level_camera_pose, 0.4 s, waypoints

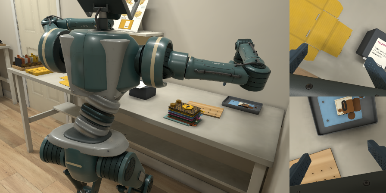R 481 310 1037, 14 97 21, 83 1 -56, 110. L -164 245 1216, 11 92 36, 96 0 -29, 110. Base. Camera 1251, 2 35 94, 100 -5 0
R620577509514597521583501444110 L459561554511592536596500471110 B500500500

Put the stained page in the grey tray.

done
